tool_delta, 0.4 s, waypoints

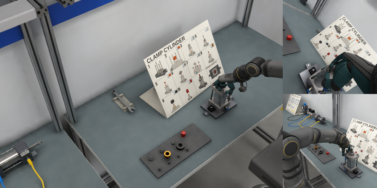R 320 1082 1031, 0 100 0, -81 0 59, 11, tips 15 23 90, 14 56 92, 5 37 62. Base. Camera 1220, -2 72 69, 100 3 0

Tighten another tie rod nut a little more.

R499502501500500470501t500500500i500501500m500500500 B500500500
